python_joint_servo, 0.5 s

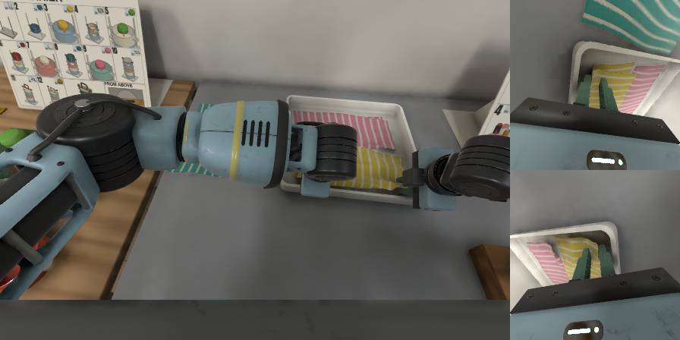R joints 92 71 -82 126 51 -71 -22, 469 -335 26, 41 -5 -91, -91 11 -41, 16. L joints 108 -5 -98 86 54 -81 -2, 497 -121 31, 43 -5 -90, 89 -12 44, 16. Torso joints 394. Base. Head 0 55. Camera 191 0 486, 57 0 -82, 0 -100 0
right.servo_j([1.609, 1.245, -1.435, 2.202, 0.890, -1.241, -0.387])
right.gripper.move(0.016)
left.servo_j([1.878, -0.084, -1.704, 1.503, 0.944, -1.422, -0.030])
left.gripper.move(0.016)
torso.move(0.394)
base.move(0.000, 0.000, 0.000)
head.move(0.000, 0.960)

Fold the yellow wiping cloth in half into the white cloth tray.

right.servo_j([1.613, 1.250, -1.431, 2.220, 0.882, -1.256, -0.379])
left.servo_j([1.885, -0.081, -1.697, 1.514, 0.950, -1.431, -0.028])
